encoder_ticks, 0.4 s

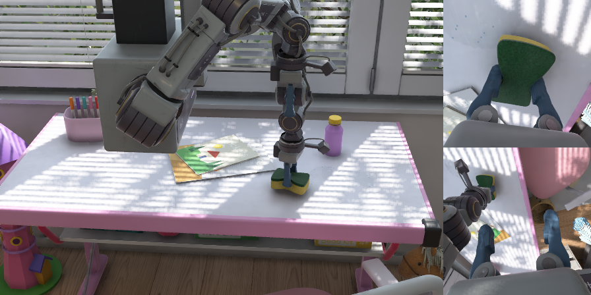R joints 145 -6 65 97 51 -50 19, 310 31 313, 0 0 -100, 0 -100 0, 72. L joints 117 -11 7 114 1 -3 -5, 321 158 38, 1 0 -100, -30 -95 0, 37. Torso joints 543. Base. Camera 293 -1170 863, -10 87 -48, 99 11 -2
3692,1985,2792,3149,2623,1478,2259,72,3382,1927,2122,3341,2059,2016,1989,37,543,0,0,2048

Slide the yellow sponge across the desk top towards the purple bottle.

3692,1985,2793,3150,2623,1478,2259,72,3357,1924,2121,3335,2061,2032,1991,35,543,0,0,2048
